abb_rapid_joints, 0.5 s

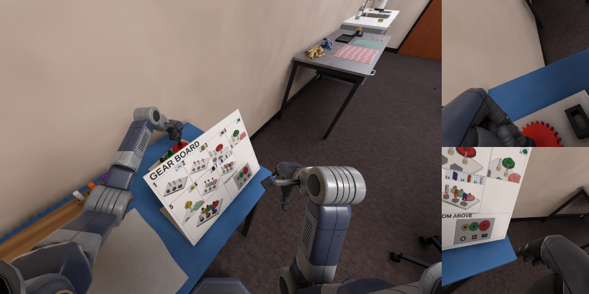R joints -9 17 6 135 -4 -115 0, 387 -182 1010, 0 0 -100, 100 0 0, 96, tips 15 -12 123, 21 106 124, 4 106 125, -13 107 122, -28 104 102. L joints 18 57 -31 50 35 -65 -15, 698 202 923, 0 -1 -100, -94 34 0, 0, tips 21 -44 80, 17 -47 124, 6 -44 75, -10 -40 66, -22 -38 59. Torso joints 615. Base. Head 0 46. Camera 115 1 1478, 70 0 -72, 0 -100 0
T_ROB_R: MoveAbsJ [-9.3,17.3,5.9,135.2,-4.0,-115.4,0.2], vmax, fine, tool0;
T_ROB_R: g_MoveTo 96.0;
T_ROB_R: Set_thumb [15.0,-12.0,123.1];
T_ROB_R: Set_index [21.1,105.6,124.2];
T_ROB_R: Set_middle [3.9,106.3,125.3];
T_ROB_R: Set_ring [-12.5,106.7,121.6];
T_ROB_R: Set_little [-28.2,104.3,102.2];
T_ROB_L: MoveAbsJ [17.9,56.5,-30.8,50.1,35.4,-65.4,-15.2], vmax, fine, tool0;
T_ROB_L: g_MoveTo 0.0;
T_ROB_L: Set_thumb [21.0,-44.0,80.2];
T_ROB_L: Set_index [17.4,-47.0,124.3];
T_ROB_L: Set_middle [6.5,-43.8,74.6];
T_ROB_L: Set_ring [-9.9,-40.4,66.5];
T_ROB_L: Set_little [-21.9,-38.4,59.5];
Set_torso [615.0];
Set_base [0.0,0.0,0.0];
Set_head [0.1,45.8];

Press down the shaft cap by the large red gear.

T_ROB_R: MoveAbsJ [-9.3,17.5,5.8,134.9,-4.1,-115.2,0.2], vmax, fine, tool0;
T_ROB_L: MoveAbsJ [17.5,55.8,-31.0,48.7,35.0,-63.3,-15.9], vmax, fine, tool0;
T_ROB_L: Set_thumb [21.5,-44.6,79.9];
T_ROB_L: Set_index [17.3,-48.3,125.1];
T_ROB_L: Set_middle [6.7,-43.8,74.6];
T_ROB_L: Set_ring [-9.8,-40.2,67.1];
T_ROB_L: Set_little [-21.9,-38.4,59.4];
